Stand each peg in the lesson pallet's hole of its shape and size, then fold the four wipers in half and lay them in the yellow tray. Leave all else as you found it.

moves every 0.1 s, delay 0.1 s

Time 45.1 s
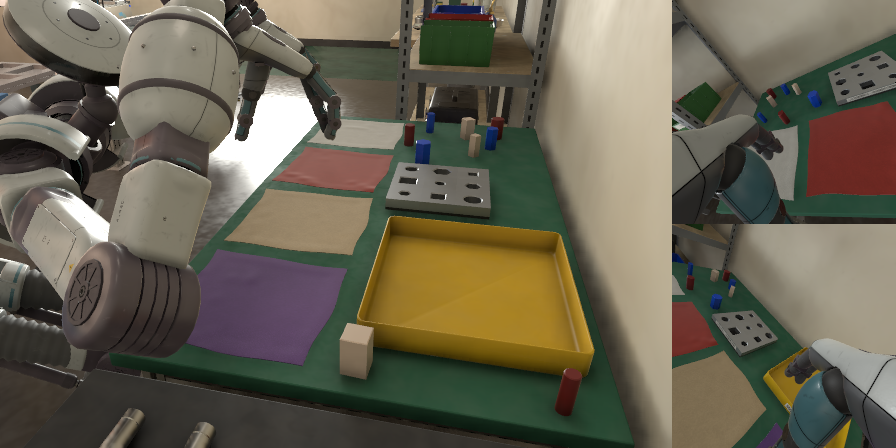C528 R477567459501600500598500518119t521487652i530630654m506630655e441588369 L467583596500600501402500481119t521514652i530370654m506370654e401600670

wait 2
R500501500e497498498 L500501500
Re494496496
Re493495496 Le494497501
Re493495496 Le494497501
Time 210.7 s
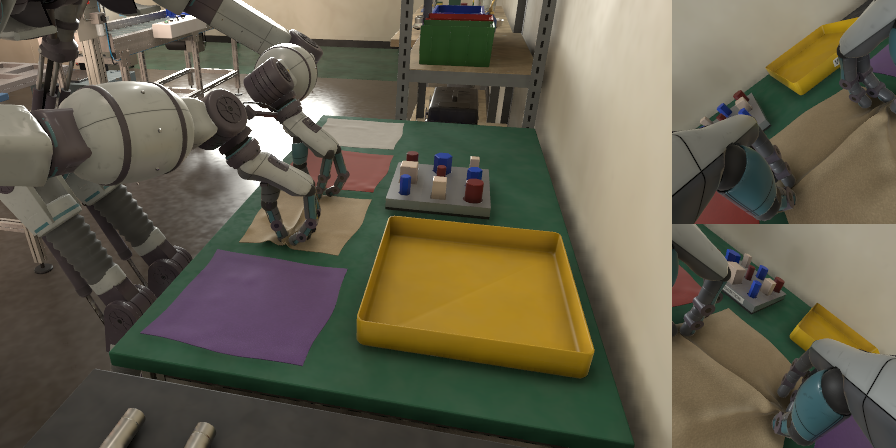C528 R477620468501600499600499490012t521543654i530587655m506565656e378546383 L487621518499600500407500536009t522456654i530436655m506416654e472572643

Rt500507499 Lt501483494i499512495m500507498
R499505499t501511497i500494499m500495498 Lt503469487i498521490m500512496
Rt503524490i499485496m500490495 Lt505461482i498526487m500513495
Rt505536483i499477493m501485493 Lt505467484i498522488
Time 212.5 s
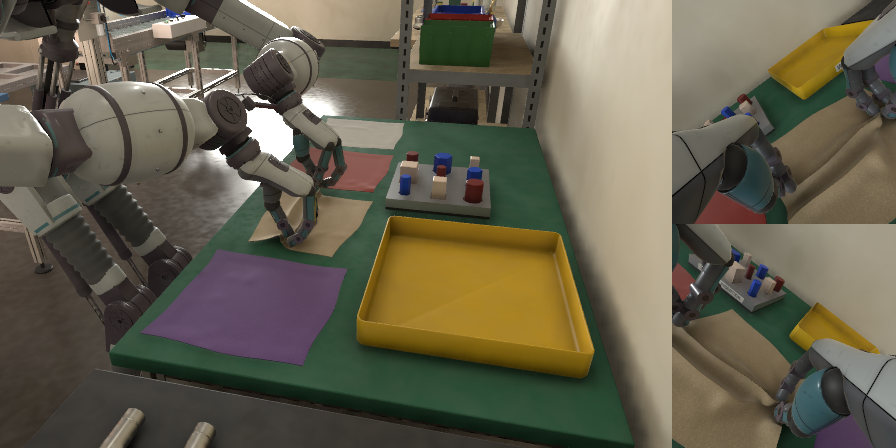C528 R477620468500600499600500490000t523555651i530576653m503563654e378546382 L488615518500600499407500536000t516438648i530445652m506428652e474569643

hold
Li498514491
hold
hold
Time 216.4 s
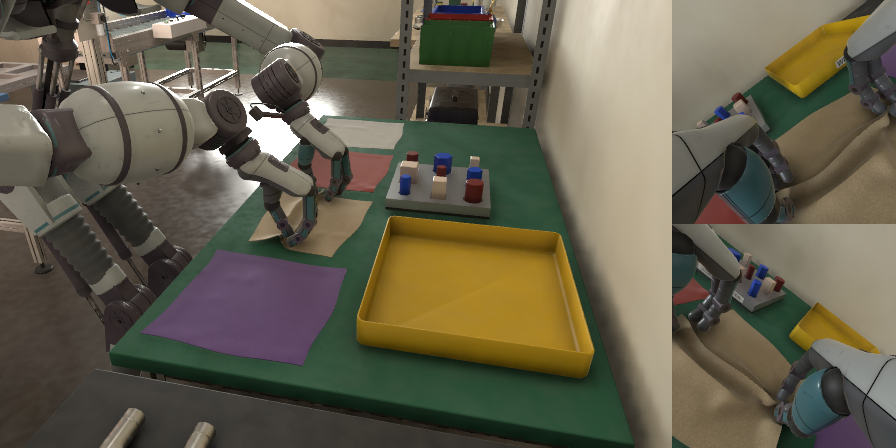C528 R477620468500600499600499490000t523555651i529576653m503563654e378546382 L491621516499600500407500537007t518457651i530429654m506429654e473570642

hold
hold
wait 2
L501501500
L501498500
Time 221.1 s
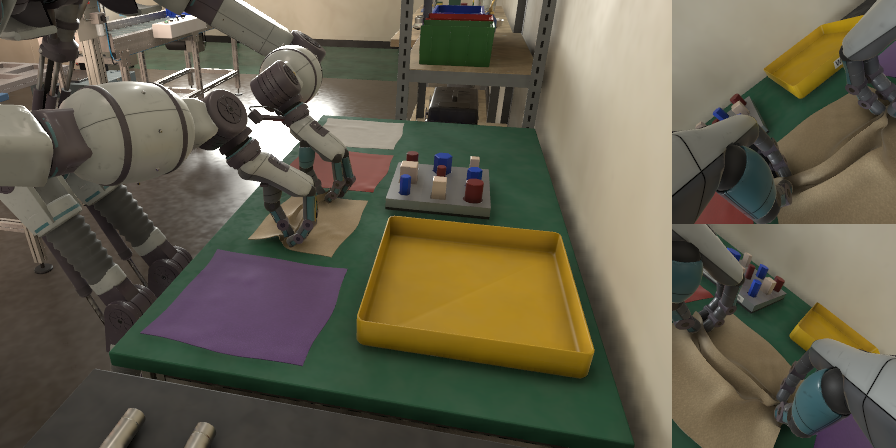C528 R477620468500600499600500490000t523555651i529576653m503563654e378546382 L491622515500600500407500537000t523446647i530428651m506427651e474571640

Lt500499501i500505500m500500502
Lt499503502i500503500m500499502
Lt500492498i500510497m500503500
Lt502478491i499518493m500509497
L500501500t503476489i499519492
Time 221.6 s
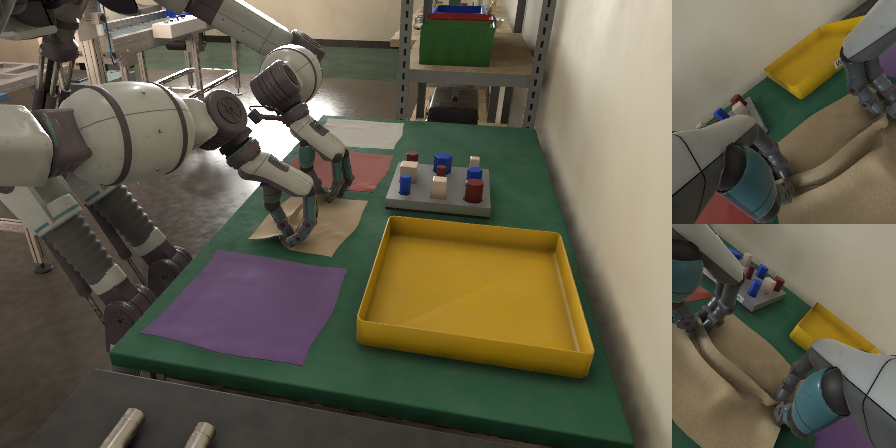C528 R477620468500600499600500490000t523555651i529576653m503563654e378546382 L492622515501600500407500537000t523448649i530428653m506428652e474571640

Lt503476489i499520492m500507497
Lt503476489i500521492m500505498
hold
Lt503475488i500522491m500506498
Lt503474488i499523491
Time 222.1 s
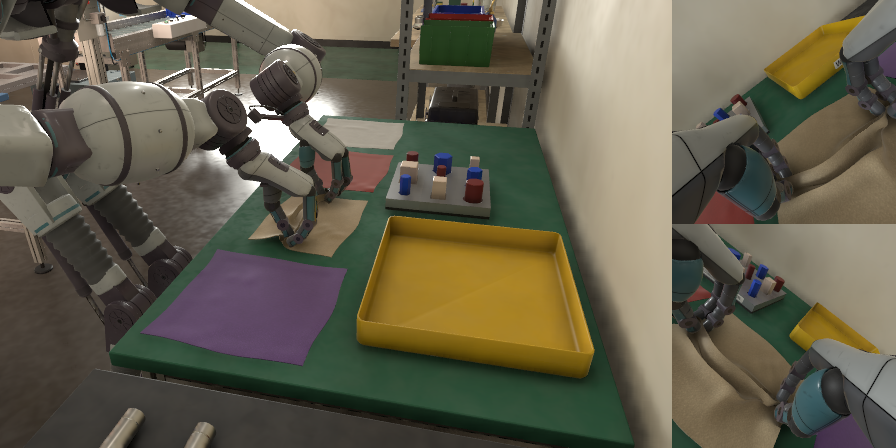C528 R477620468500600499600500490000t523555651i529576653m503563654e378546382 L492621515501600500407500537000t523447650i530428653m506434651e474571640

hold
Lm501505498
Lt503472487i500524490m501506498
R499503500 L501501500
R499502500 L500500500i497524490
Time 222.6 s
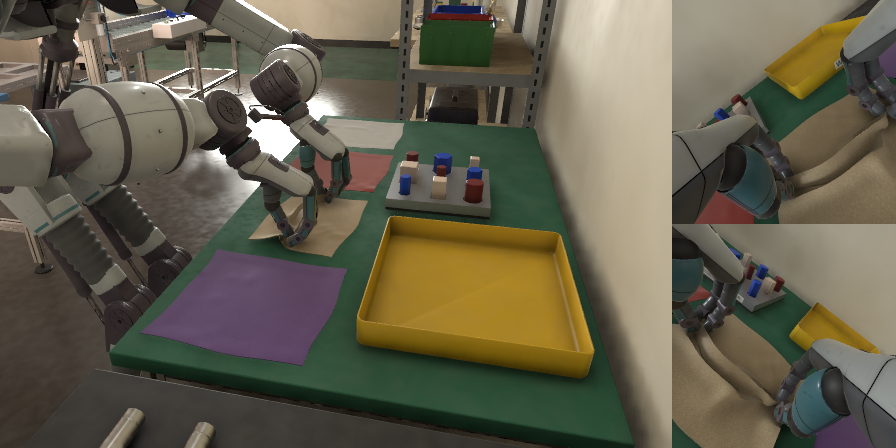C528 R477620468500600499600500490000t523555651i529576653m503563655e377546382 L492621515500600500407500537000t524445650i538432653m506436651e474571640

R499501500 L500499500i491520491m500506497
R499500500 L500498500t503473487i492521491
R500498501m504486493 L501498500i499524489m501508497
R500496501t503531484 L501495500
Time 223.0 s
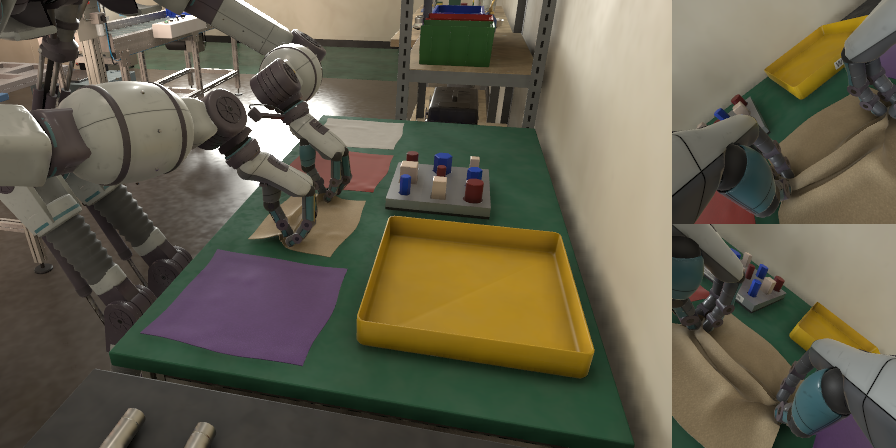C528 R477620468500600499600500490000t524555651i529576653m503561654e377546382 L492621515500600501407500537000t520445650i530430654m505434652e474571640

R500493500 L500493500i499525489
R500490499 L500490500t507472486
R501488500 L500488499m502509496
R500487500 L500487500e506493499
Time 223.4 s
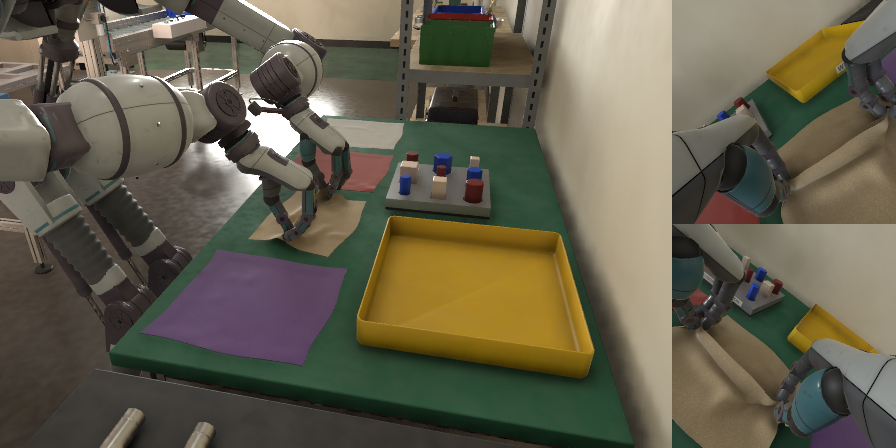C528 R477616468500600499600500490000t524556651i529576653m503561654e377544382 L492616515501600500407500537000t519445650i526429654m505434653e475570640

R500488500 L499488500e505493499
R500489500 L500489500i503526489e504494499
R500492500 L500492499
L500497500m501510495
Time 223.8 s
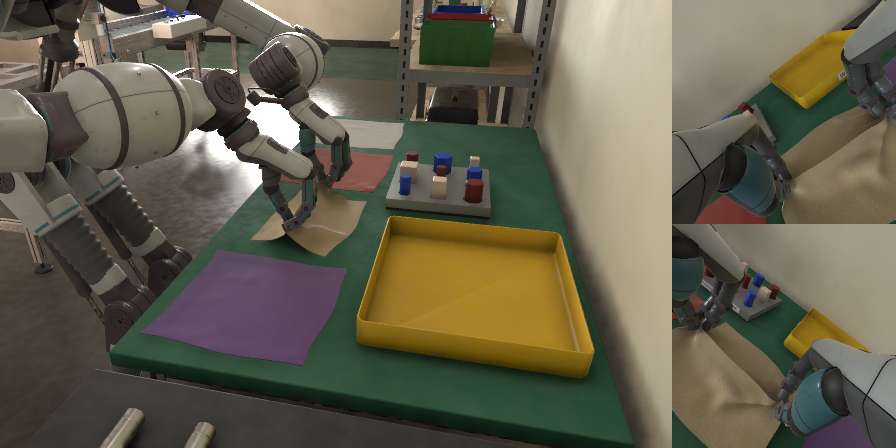C528 R477611468500600499600500490000t524556651i529577653m503561654e377543381 L492612515501600500407500537000t520445650i527430655m506434653e477567639

Lt506471486
hold
hold
hold
hold
Ri500482493
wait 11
R501497500 L500497500
R501493500 L500493500
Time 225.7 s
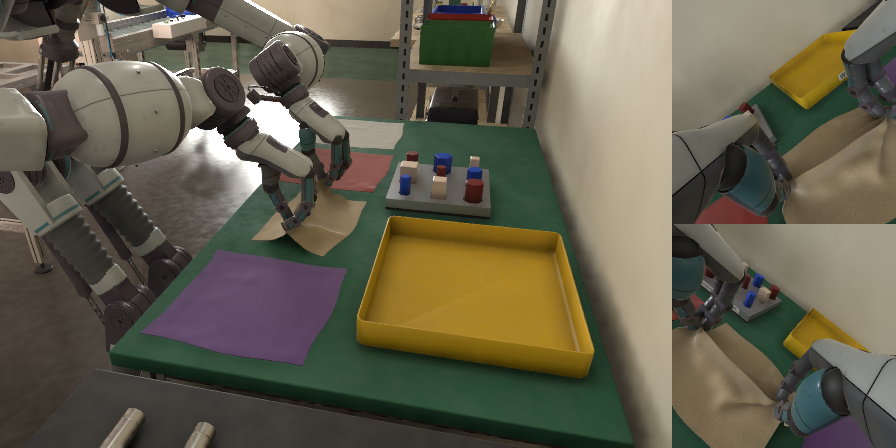C528 R477611468500600499600500490000t525556651i530577653m503560654e377542381 L492612515500600501407500537000t520445651i527430655m506434653e477567639

R501488500 L499488500
R501484500 L499485501
R501480499 L499480501
R502477499 L499477501e507489498
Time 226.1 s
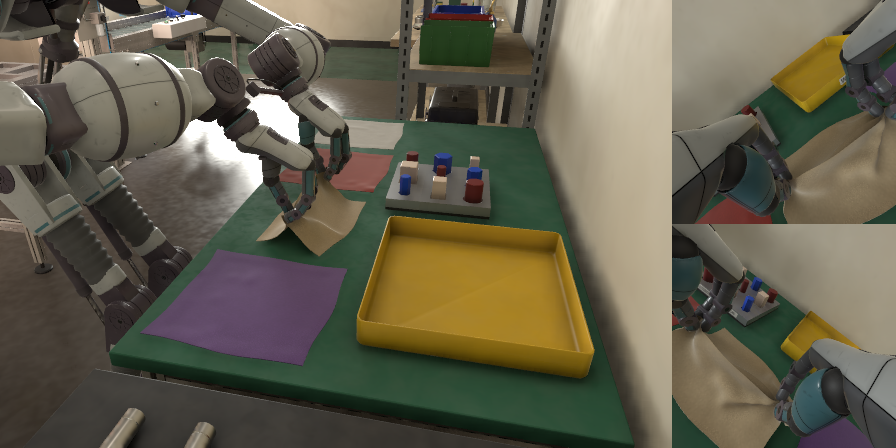C528 R477606468500600499600500490000t525556651i530577653m503560654e378540381 L491606515501600500407500537000t520445651i527430655m506434653e478565639

R502474499 L498473500e509487497
R502471499 L499472500e509487497
R503471499 L499472500
R503471499 L499471500
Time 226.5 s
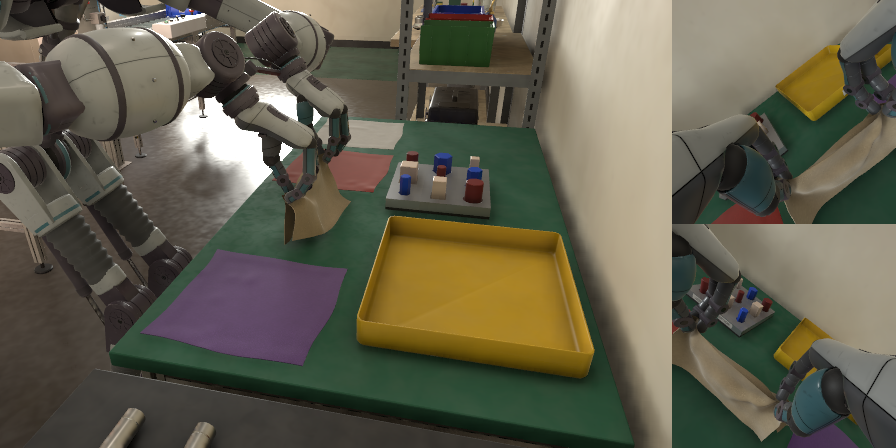C528 R478595468500600499600500490000t525556651i530577653m503560654e379536380 L491595515501600500407501537000t520445651i527430655m506434653e481560637

R504472496 L500471497
R505473491 L502473493
R506476486 L504476486e512488482
R507480482 L505480481e513489478
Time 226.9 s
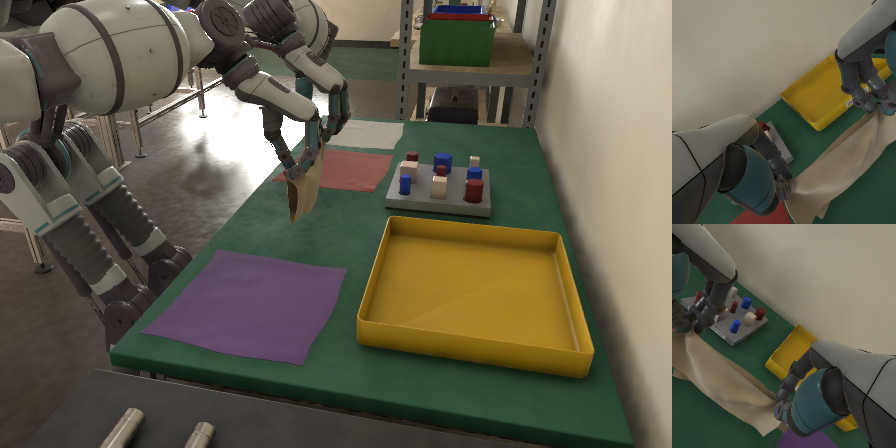C528 R480583465500600499600500490000t525556651i530577653m503560654e378531378 L491584513500600500407500537000t520445651i527430655m506434653e485556632

R509485477 L507485477e512492474
R510490474501500500500 L508490474
R510494473e486487496 L509494473
R510497472 L509497473
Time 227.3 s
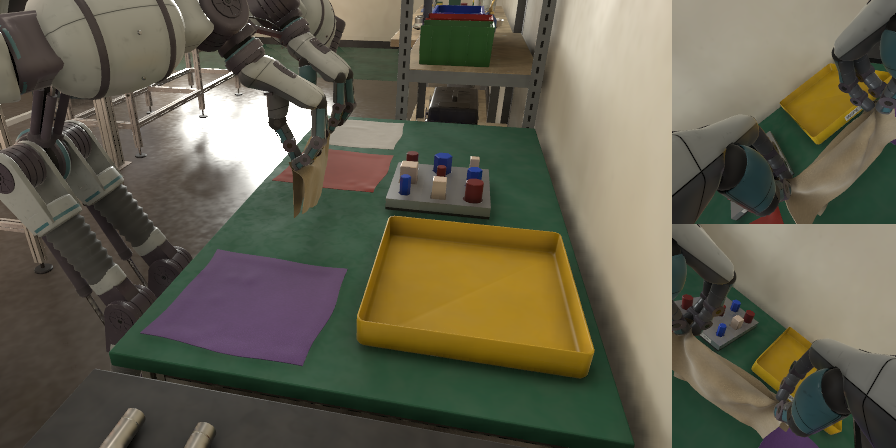C528 R483577456500600500600500490000t525556651i530577653m503560654e373526377 L494578503500600501407500537000t520445651i527430655m506434653e490554621

R509498472 L509499473
R509499472 L509500473
R510499473 L510499473
R511500473 L511499473e505496477
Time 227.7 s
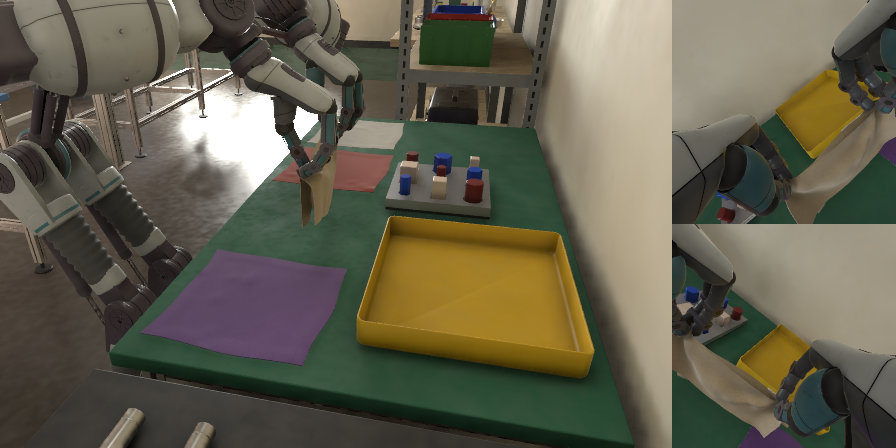C528 R487577444499600500600501490000t525556651i530577653m503560654e369523376 L498578492500600501407500537000t520445651i527430655m506434653e492553610

R512500473 L512499474
R513499474 L513499475
R515499475 L515500476
R516500476 L516500476
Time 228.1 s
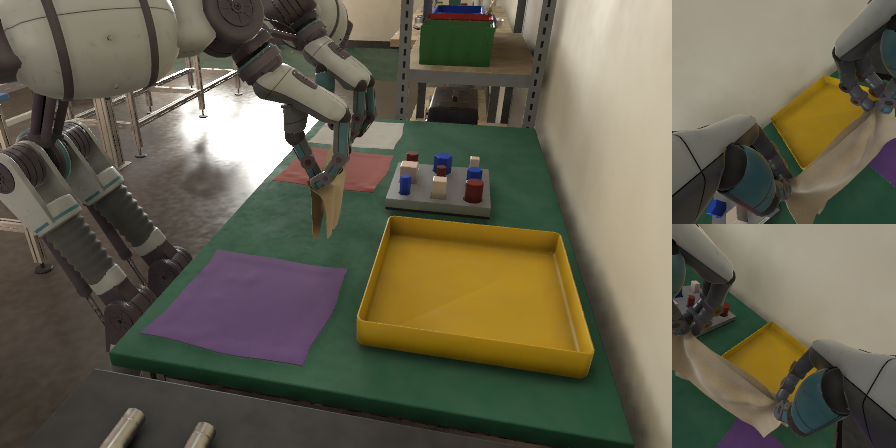C528 R492576433499600500600501490000t525556651i530577653m503560654e367523376 L503577481500600501407500537000t520445651i527430655m506434653e493552600

R518500477 L518500477
R520500478 L520500479e502494485
R522501480 L521501481e502494486
R522501481 L522501482e502495487
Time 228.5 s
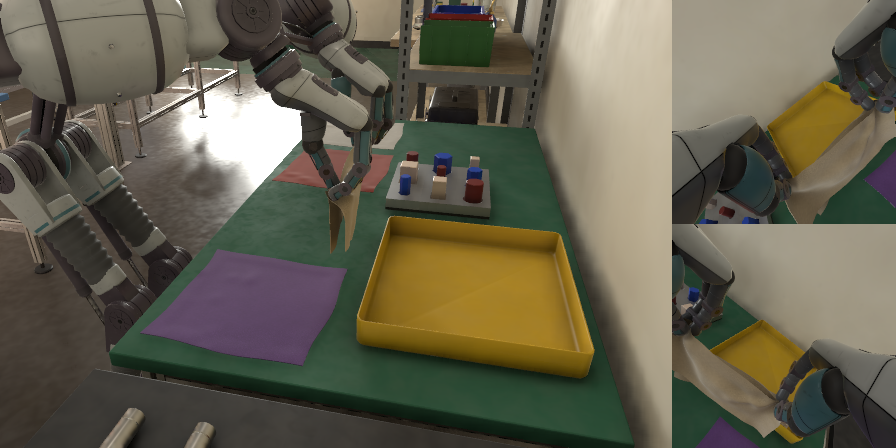C528 R500576423499600500600501490000t525556651i530577653m503560654e371524376 L511577472500600501407500537000t520445651i527430655m506434653e494549592

R522501483 L522501482e501496487
R523500483 L523500483e500495487
R524501482 L524500483e500495487
R523502483 L523501484e500496487
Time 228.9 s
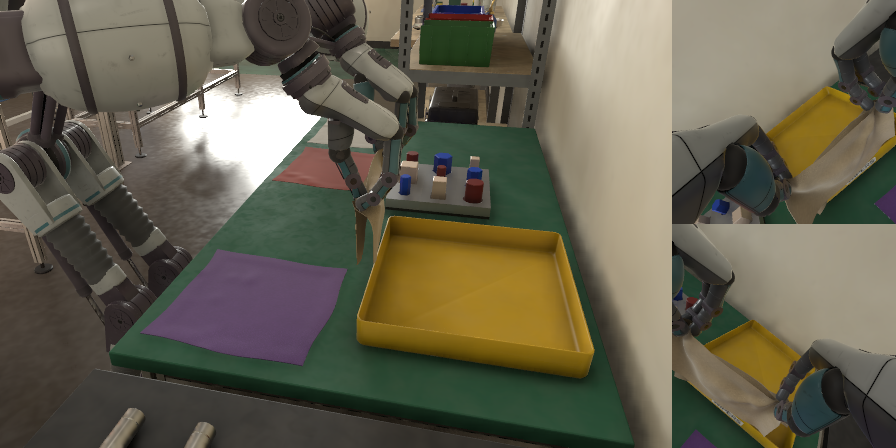C528 R510577416499600500600501490000t525556651i530577653m503560654e377525377 L521578464500600501407499537000t520445651i527430655m506434653e494547585

R522502484 L522501485e500496487
R521500485 L520500486e500496488
R517500487 L517501488e500497490
R514501490 L514501490e499499491
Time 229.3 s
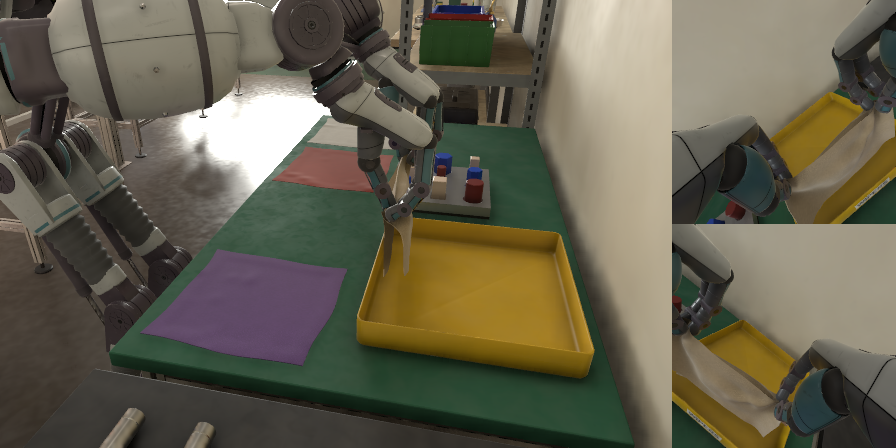C528 R519577409499600501600501490000t525556651i530577653m503560654e383527379 L530578458500600501407499537000t520445651i527430655m506434653e494545579

R511500492 L511500492e499498494
R508500494 L508500495e500498496
L503500497e500499499
R501500500 L501500499
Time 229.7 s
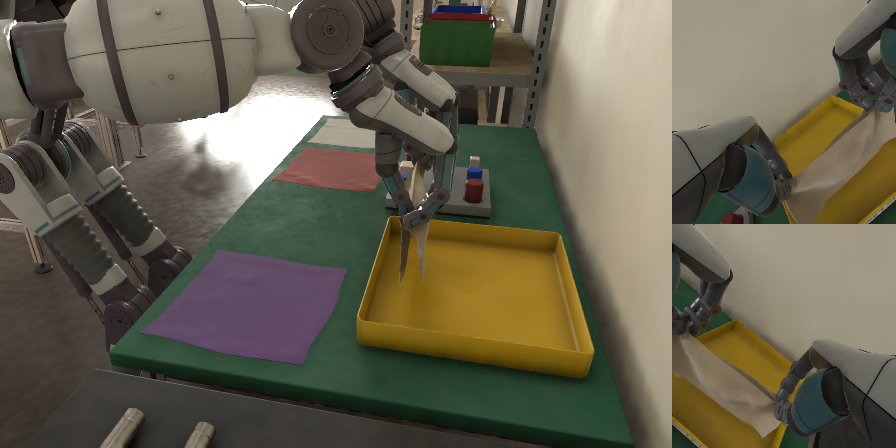C528 R523578406499600500600501490000t525556651i530577653m503560654e386528380 L534578455500600501407500537000t520445651i527430655m506434653e494544577

hold
R500500500500500499500 L500500500499500500500
hold
R500500500
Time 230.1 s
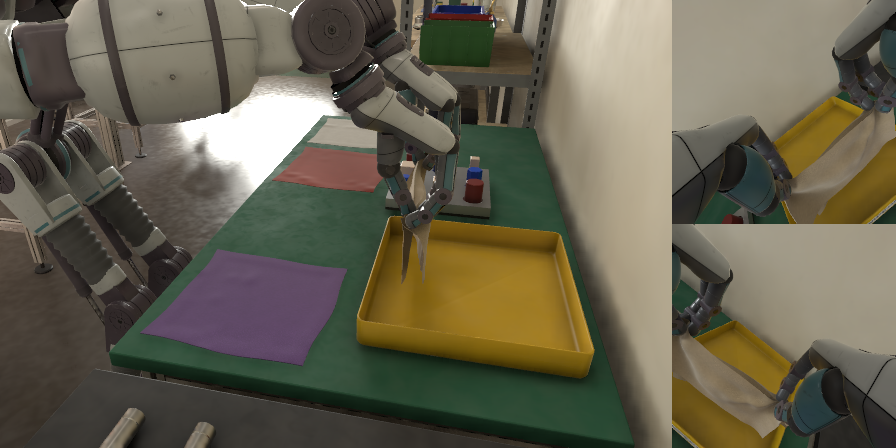C528 R523577406500600500600500490000t525556651i530577653m503560654e386528379 L534578455500600500407500537000t520445651i527430655m506434653e494545577

hold
hold
hold
hold
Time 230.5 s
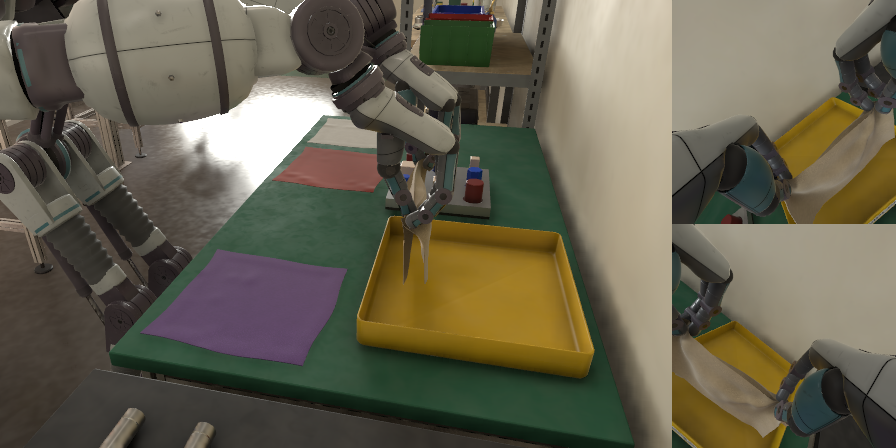C528 R523577406500600500600500490000t525556651i530577653m503560654e386528379 L534578455500600500407500537000t520445651i527430655m506434653e494545577

hold
hold
hold
hold
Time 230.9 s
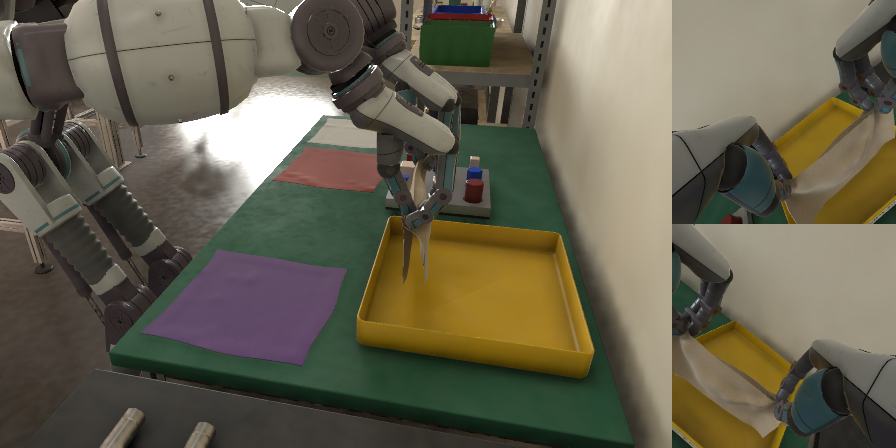C528 R523577406500600500600500490000t525556651i530577653m503560654e386528379 L534578455500600500407500537000t520445651i527430655m506434653e494545577

R502500499 L502500500500500499500
R505500499499500498500 L505500499500500498500
R509501498499500497500 L509501498499500497500
R512502497499500496500 L512501497499500496500
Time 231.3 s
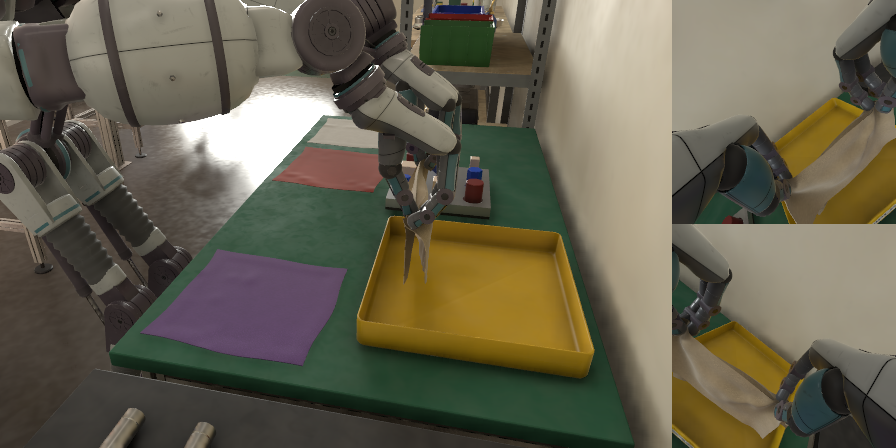C528 R525577406502600499600498490000t525556651i530577653m503560654e387528380 L535578454502600500407502537000t520445651i527430655m506434653e494544577

R516502496499500494500 L516502496499500494500
R518502495498501493500 L518501495498500493500
R519502495498501492500e506502502 L520502495498500492500
R521502496498500492500 L521501495498500492500
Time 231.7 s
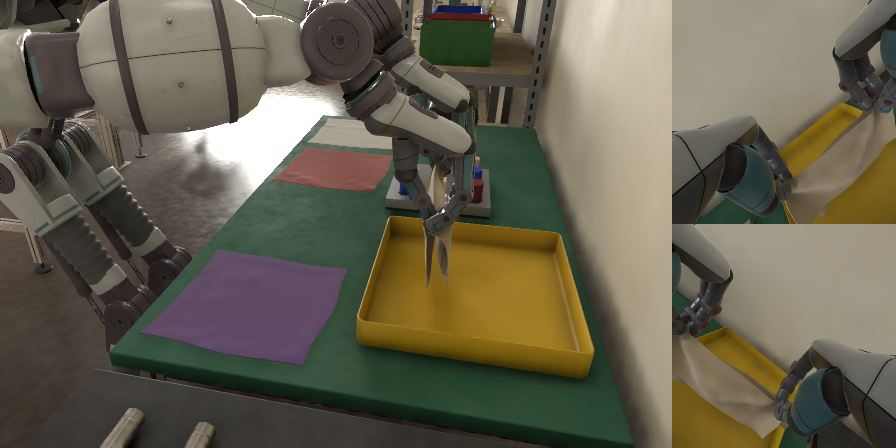C528 R532578404510599498599490490000t525556651i530577653m503560654e389530381 L543579453510599498407510536000t520445651i527430655m506434653e494545576

R522502495498500492500 L522502495498501492500e500498500
R522502495498500491500 L523503496498500491500e500498500
R522502494498500491500 L523502496497500491500
R522503495498500491500 L522502495497500492500
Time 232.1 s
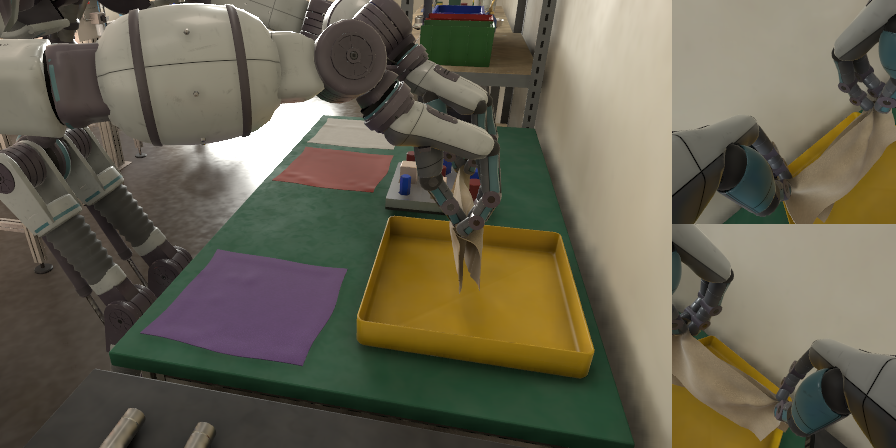C528 R541579402521598495597478490000t525556651i530577653m503560654e392532382 L553580450522597495409522536000t520446651i527430655m506434653e494544575

R522503495498500491500 L522504495498500492500
R521504494497500491500 L522505495498500491500i501526488
R521507494497500491500 L521507495498500491500
R521510495498500492500 L520509495497500491500t505470485e499504497
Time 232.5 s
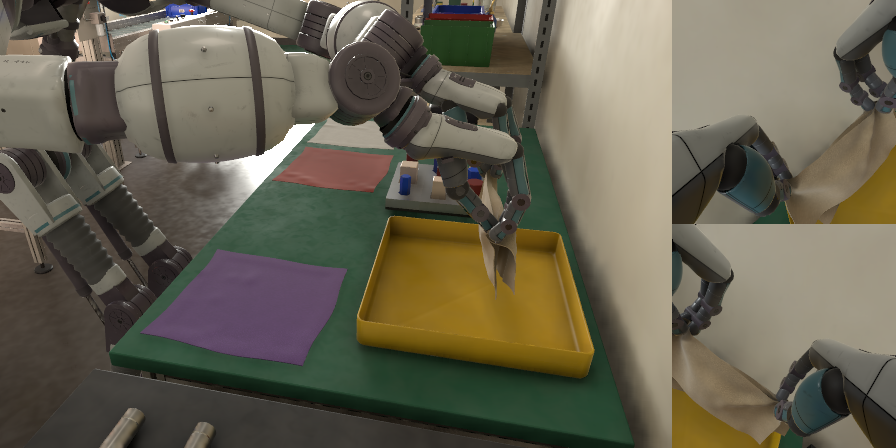C528 R551580399533594492594467492000t525557651i530577653m503560654e396536385 L562581448533594493413533536000t522446651i531430655m506434653e493546573

R520512495499500493500 L520512495498500493500
R518515496499500495500 L519514496498500495500
R517515496499501497500 L518515496499500497500
R516517496 L516517497
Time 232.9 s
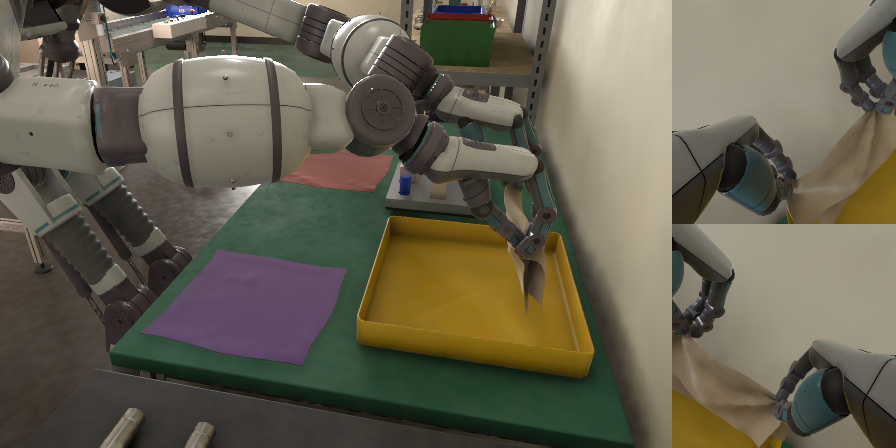C528 R560585397540591491591459492000t525557651i530577653m503560654e401541388 L571586446540591490416541535000t523445651i534431655m506434653e492547570

R514519497499500499500 L513519497
R510521497 L510522497
R503523499 L504523499e496508496
R497523501 L497522501e496509501
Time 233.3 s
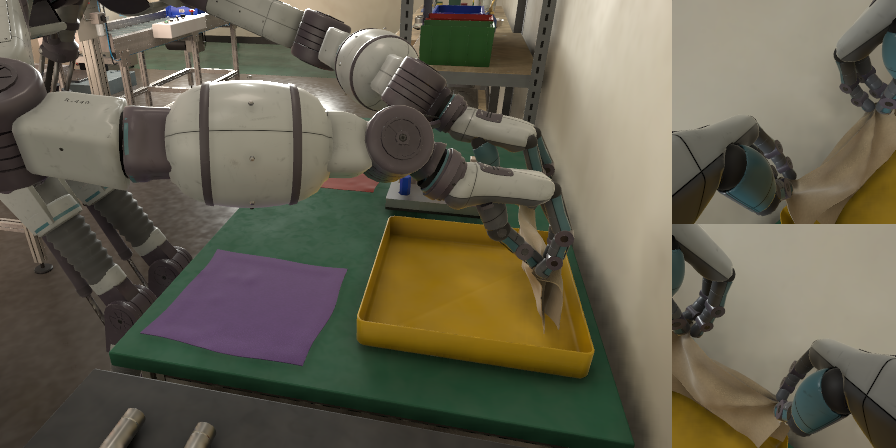C528 R565593396541591490591459492000t525557651i530577653m503560654e405545391 L576595445541591491416541535000t523445651i534431655m506434653e490550567

R489520503 L489519503e497511506
R483514504 L483516504e497512510
R478510505 L479511505e498511512
R478506505 L478506506e499509513
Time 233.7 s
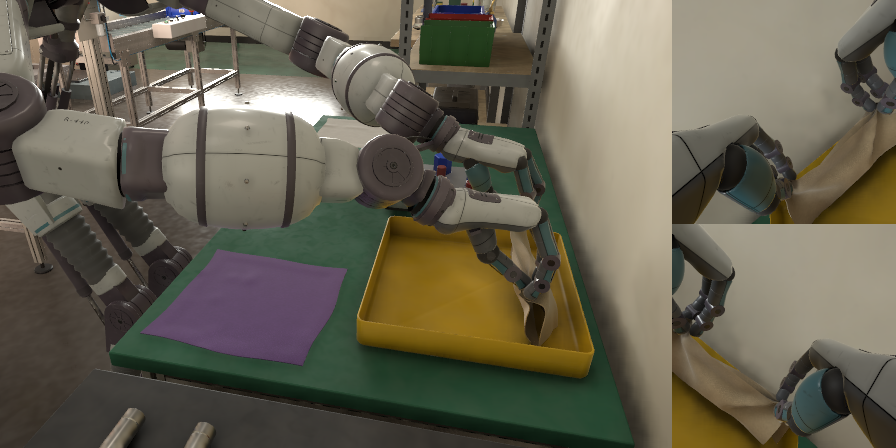C528 R560601397541591490591458492000t525557651i530577653m503560654e400549390 L571602446541591490416542535000t523445651i534431655m506434653e488555570

R478504505 L478505505e499508512
R480504506 L480504505e499507511
R482504504 L483503504e499506509
R486502503 L486502503e499504507
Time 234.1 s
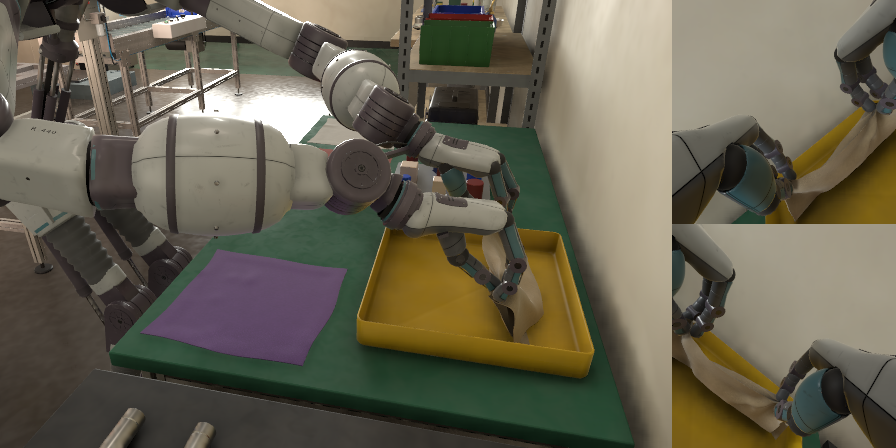C528 R551603400541590490590458492000t525557651i530577653m503560654e392550387 L562604448542590490416542535000t523445651i534431655m506434653e488558575

R489503502 L489503502
R493500502 L493502502
R496501501
R499501501 L499500501
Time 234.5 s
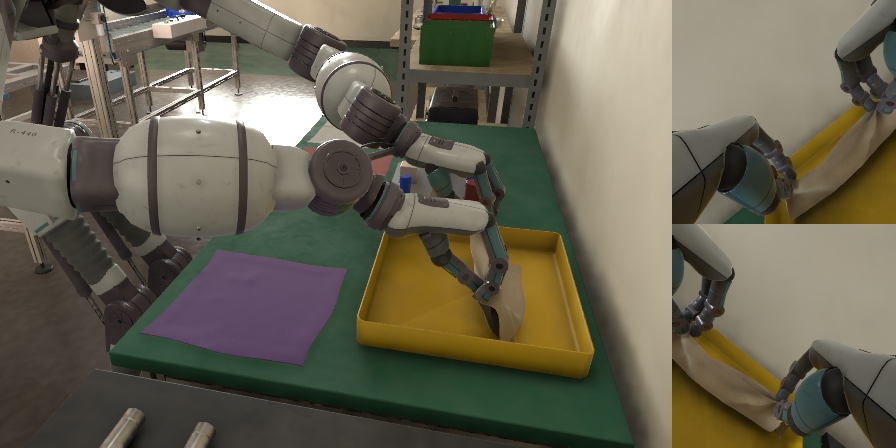C528 R547603400541591490590458492000t525557651i530577653m503560654e389550386 L558604449541591490416542535000t523445651i534431655m506434653e488559576

hold
L500500500
hold
hold
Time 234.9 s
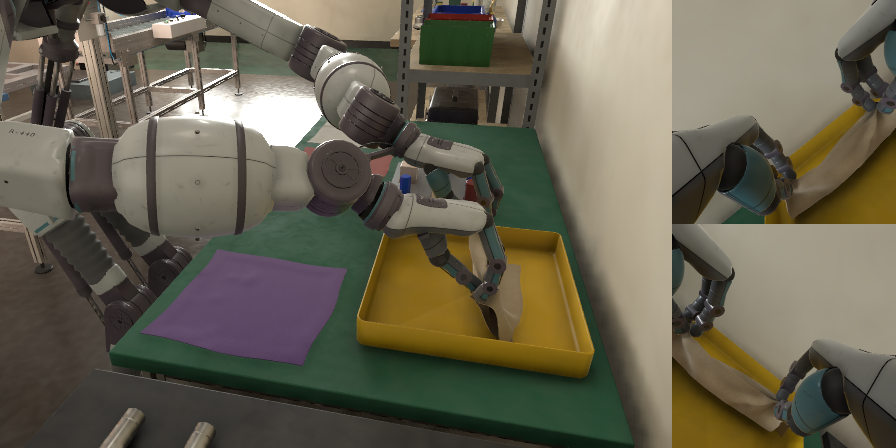C528 R547604401541591490590458492000t525557651i530577653m503560654e389550386 L558604449541591490416542535000t523445651i534431655m506434653e488559576

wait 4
R498501500 L498501500
R496503501 L496503500
R494505501 L494505501
R492505502 L492506502
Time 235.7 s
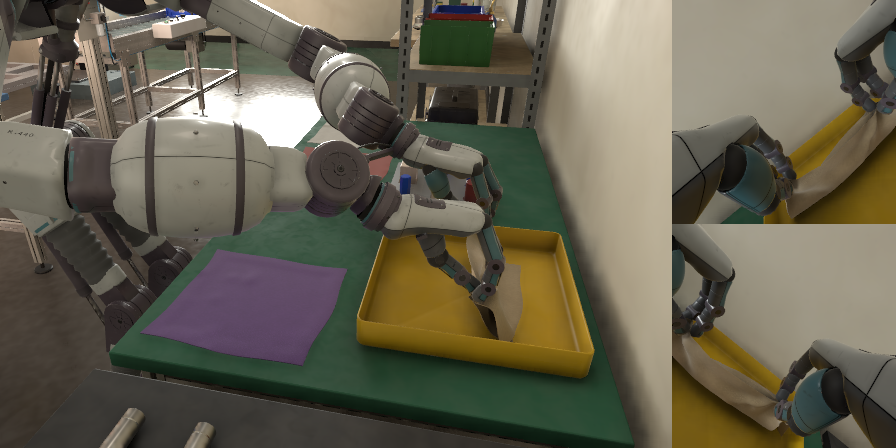C528 R546605401541591490591458492000t525557651i530577653m503560654e388550386 L557605449541591490416542535000t523445651i534431655m506434653e487560577

R490507502 L490507503
R488509503 L488509503
R487511503 L487511503
R487511503 L486512502e498506505
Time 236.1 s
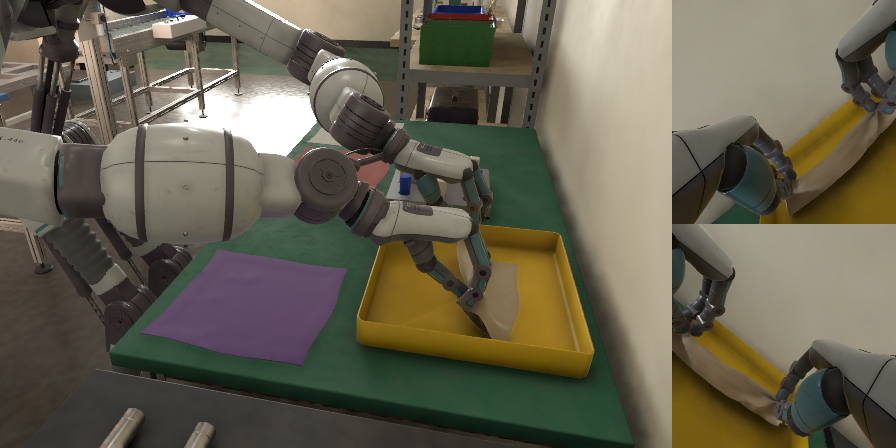C528 R541608402541591490590458492000t525557651i530577653m503560654e383552386 L552609450541591490416542535000t523445651i534431655m506434653e486564579

R486513503 L487513503e498505505
R487513503 L488513503
R488513502 L489513503
R489513503501500501500 L489513502
